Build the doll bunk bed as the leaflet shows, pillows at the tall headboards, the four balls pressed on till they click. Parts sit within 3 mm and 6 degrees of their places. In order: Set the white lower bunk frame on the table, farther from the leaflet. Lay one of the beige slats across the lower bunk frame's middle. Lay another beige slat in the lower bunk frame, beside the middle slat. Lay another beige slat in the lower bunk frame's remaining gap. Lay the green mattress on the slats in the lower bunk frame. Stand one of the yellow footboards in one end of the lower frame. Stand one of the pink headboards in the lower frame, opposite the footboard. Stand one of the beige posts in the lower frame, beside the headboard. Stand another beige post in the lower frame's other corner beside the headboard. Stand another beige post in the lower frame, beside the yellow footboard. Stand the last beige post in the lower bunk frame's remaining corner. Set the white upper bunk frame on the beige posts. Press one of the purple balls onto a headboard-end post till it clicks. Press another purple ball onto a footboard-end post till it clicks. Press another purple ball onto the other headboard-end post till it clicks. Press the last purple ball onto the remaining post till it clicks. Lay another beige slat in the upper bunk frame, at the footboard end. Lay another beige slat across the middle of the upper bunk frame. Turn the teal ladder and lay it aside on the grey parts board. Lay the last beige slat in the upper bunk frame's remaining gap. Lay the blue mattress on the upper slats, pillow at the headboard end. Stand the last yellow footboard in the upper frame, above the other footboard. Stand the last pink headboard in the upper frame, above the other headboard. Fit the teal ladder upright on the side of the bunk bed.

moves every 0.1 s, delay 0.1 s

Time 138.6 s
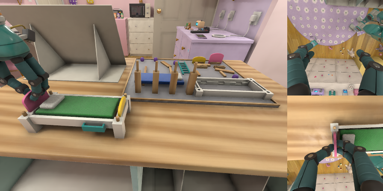C536 R433545316505600503600495494001t500491645i512509646m488509647e503470317 L398490192500600500600500493113t500566645i512436647m488436647e417439121 E454535

Rt500509497i500492497m500492497
Rt500503499i500497499m500497499
R500499500t500499500i500501500m500501500
Rt500498500i500502500m500502500
R500500500t500497500i500503500m500503500
Rt500496500i500504500m500504500
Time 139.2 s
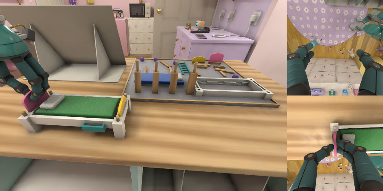C536 R433544316505600503600496494005t500489646i512511647m488510647e503469317 L398490192500600500600500493113t500566645i512436647m488436647e417439121 E454535

Rt500495500i500504500m500505500
hold
hold
Ri500501500
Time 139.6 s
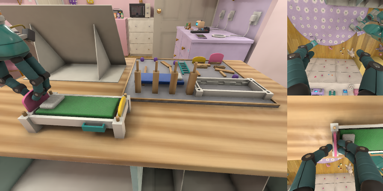C536 R433544316505600503600496494014t500484646i512515647m488515647e503469317 L398490192500600500600500493113t500566645i512436647m488436647e417439121 E454535

hold
hold
R500488500t500492500i500507500m500507500
R502475500i500508500m500508500
R511464504500496500500
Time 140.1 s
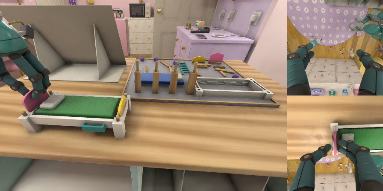C536 R433541316505600503600496494022t500480646i512519647m488519647e503468317 L398490192500600500600500493113t500566645i512436647m488436647e417439121 E454535

R523461507499492500500
R538467514499489500500
R549481518499486500500
R554492520499485500500
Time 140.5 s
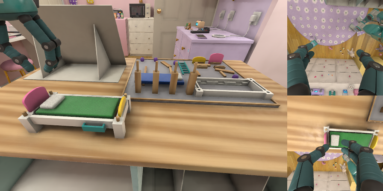C536 R445527320504600503600496507031t500476646i512524647m488524647e514459325 L398490192500600500600500493113t500566645i512436647m488436647e417439121 E454535

R555497520499484500500e555491522
R555500520498484500500e555492517
R555500520498485500500
R555500520499485500500
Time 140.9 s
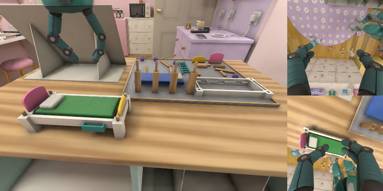C536 R469525329502600502595497530031t500476646i512524647m488524647e538455335 L398490192500600500600500493113t500566645i512436647m488436647e417438121 E454535

R554500520499485500500
R555501520499485499500
R554501520499484499500
R552501519499485499500
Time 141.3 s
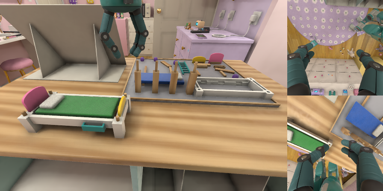C536 R493525337502600501586498551031t500476646i512524647m488524647e562453336 L398489192500600500600500493113t500566645i512436647m488436647e417438121 E454535

R548502518499486500500
R535508513499490500500
R520513507499494499500
R508510503
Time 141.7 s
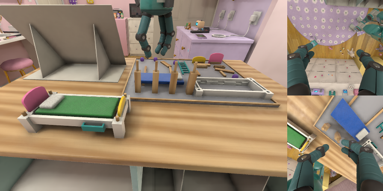C536 R510527344502600500575499566031t500476646i512524647m488524647e581451333 L398489192500600500600500493113t500566645i512436647m488436647e417439121 E454535

hold
hold
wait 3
R499500500
R499500500
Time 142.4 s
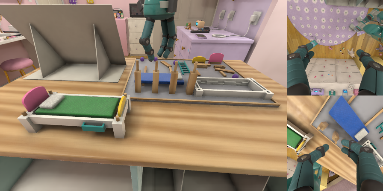C536 R512529344502600500575498567031t500476646i512524647m488524647e582452332 L398489192500600500600500493113t500566645i512436647m488436647e417438121 E454535

hold
hold
R498511501500499501500
R497522502501499502500e496505502
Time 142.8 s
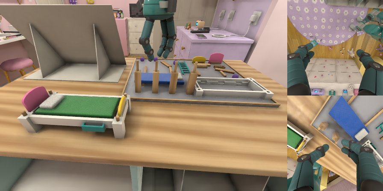C536 R511529344502600500575498567031t500476646i512524647m488524647e582452332 L398489192500600500600500493113t500566645i512436647m488436647e417439121 E454535

R498530502
R499532501
R500531500
R500525500
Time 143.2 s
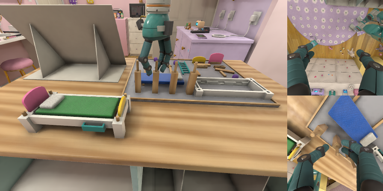C536 R511542345501600501574499567031t500476646i512524647m488524647e579456334 L398490192500600500600500493113t500566645i512436647m488436647e417439121 E454535

R500514500
R500505500
R500500500
hold
hold
